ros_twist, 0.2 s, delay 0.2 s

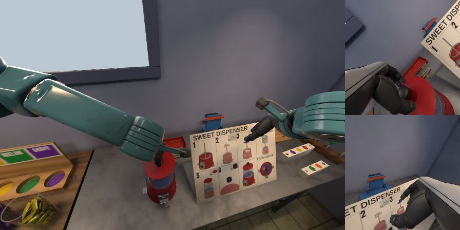R 449 -270 312, 29 29 -91, 70 -72 0, 29, tips 16 17 124, 15 78 126, 7 44 74. L 419 48 236, 0 -1 -100, -100 -7 0, 50, tips 15 -14 124, 21 -79 125, 4 -79 125. Base. Camera 157 0 597, 82 0 -58, 0 -100 0

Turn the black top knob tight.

right_twist: {linear: {x: 0.000, y: 0.000, z: 0.000}, angular: {x: 0.00, y: 0.00, z: 0.00}}
right_gripper: {position: 0.029}
right_thumb: {thumb_x: 0.000, thumb_y: 0.000, thumb_z: 0.000}
right_index: {index_x: 0.000, index_y: 0.000, index_z: 0.000}
right_middle: {middle_x: 0.000, middle_y: 0.000, middle_z: 0.000}
left_twist: {linear: {x: 0.000, y: 0.004, z: -0.002}, angular: {x: 0.02, y: -0.01, z: 0.75}}
left_gripper: {position: 0.050}
left_thumb: {thumb_x: 0.000, thumb_y: 0.000, thumb_z: 0.000}
left_index: {index_x: 0.000, index_y: 0.000, index_z: 0.000}
left_middle: {middle_x: 0.000, middle_y: 0.000, middle_z: 0.000}
cmd_vel: {linear: {x: 0.000, y: 0.000}, angular: {z: 0.00}}
